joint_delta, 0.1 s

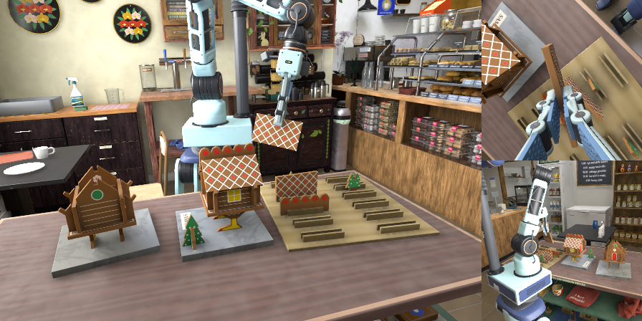R joints 7 24 60 104 -35 74 -7, 396 231 254, 10 -22 -97, -94 29 -16, 7. Torso joints 409. Base. Camera 1284 114 427, -95 0 -31, 1 100 -4

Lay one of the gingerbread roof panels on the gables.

R538464481493501522482493
